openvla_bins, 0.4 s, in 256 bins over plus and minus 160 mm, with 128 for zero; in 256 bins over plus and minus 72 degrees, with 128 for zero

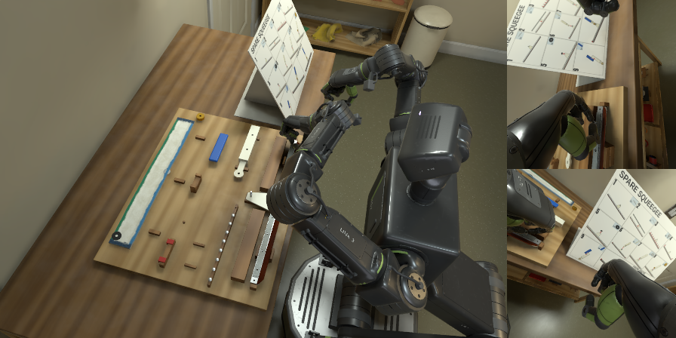R 258 -206 1249, -4 61 79, -89 -38 25, 7, tips 17 31 106, 18 63 108, 6 43 74, -10 40 66, -22 39 60. L 110 -69 1186, -35 70 62, 44 71 -55, 0, tips 19 -35 106, 19 -54 108, 7 -44 67, -10 -42 59, -22 -40 54. Base. Camera 945, 4 -61 -79

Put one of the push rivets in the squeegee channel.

128 128 128 128 128 128 21 128 128 128 128 128 128 128 128 128 128 128 128 128 128 128 128 130 130 128 128 128 0 128 128 128 128 128 128 128 128 128 128 128 128 128 128 128 128 128 128
